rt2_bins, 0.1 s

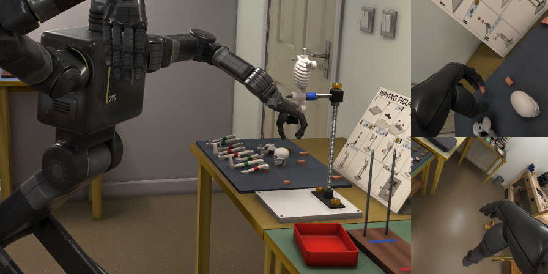R 406 -457 428, 0 0 -100, 50 -86 0, 96, tips 15 -12 123, 21 106 124, 4 106 125, -13 107 122, -28 104 102. L 412 522 86, -5 27 -96, -83 -54 -11, 33, tips 15 -23 125, 24 -71 125, 6 -71 126, -10 -40 66, -22 -39 59. Base. Camera 1025 -1500 617, -40 88 -25, 91 42 3

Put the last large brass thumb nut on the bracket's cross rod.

0 128 128 128 128 128 128 0 128 128 128 128 128 128 128 128 128 128 128 128 128 128 128 122 143 123 118 125 139 168 128 128 128 128 128 128 128 128 128 128 128 128 128 128 128 128 128 128
